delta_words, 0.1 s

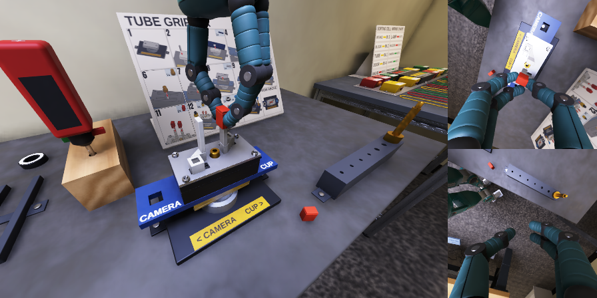R 329 -40 135, 1 100 -1, 53 0 85, 22, tips 0 -20 145, 12 19 146, -12 20 147. L 3 73 174, 7 99 -10, -77 11 63, 5, tips 0 13 146, 12 -14 147, -12 -3 144. Base. Head 0 38. Camera 234, 0 61 79, 100 0 0

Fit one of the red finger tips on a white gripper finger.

R right 0t500501500i500500500m500500500 L down 3 close 5t500492497i500513494m500500500 B500500500 E500500
